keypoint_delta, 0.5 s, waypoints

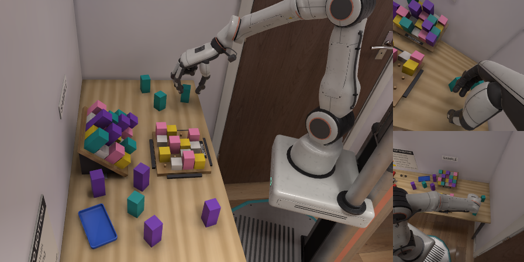R 68 776 1137, -3 100 -2, -100 -3 0, 46, tips 21 33 177, 34 100 178, 9 100 178, -14 57 93, -31 56 85. Base. Camera 892, 8 66 75, 99 -12 0

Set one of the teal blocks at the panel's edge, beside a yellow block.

R490516575495500501505501509t500501499i500500500m500500500r500500499l500500500 B500500500
